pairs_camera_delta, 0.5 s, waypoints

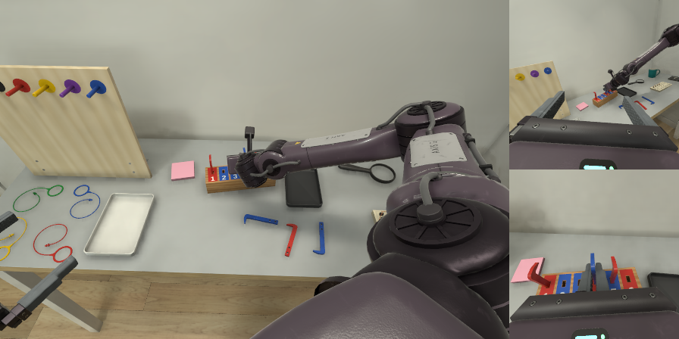R -31 -35 853, -12 -18 98, 99 -10 10, 6. L -316 106 397, 46 -59 66, 85 50 -14, 110. Camera 689, 0 -69 -73

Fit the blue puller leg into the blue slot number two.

R: position x=-5 y=-28 z=-31 rotation rx=+0.1 ry=+0.0 rz=+0.1 grip=-6 | L: position x=+0 y=+0 z=+0 rotation rx=+0.1 ry=+0.0 rz=+0.0
